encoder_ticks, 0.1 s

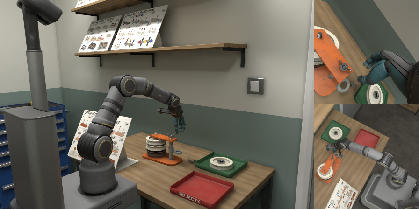R joints -9 30 -10 85 23 30 -27, 616 43 183, 0 0 -100, 98 21 0, 34, tips 13 16 105, 18 62 106, 3 62 105. Torso joints 559. Base. Camera -411 -765 574, 71 68 -18, 68 -73 -2
1951,2390,1933,3017,2314,2393,1736,34,13,16,105,18,62,106,3,62,105,559,0,0,2048

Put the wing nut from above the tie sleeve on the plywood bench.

1851,2336,1878,3050,2246,2407,1862,34,13,16,105,18,63,106,3,62,106,559,0,0,2048
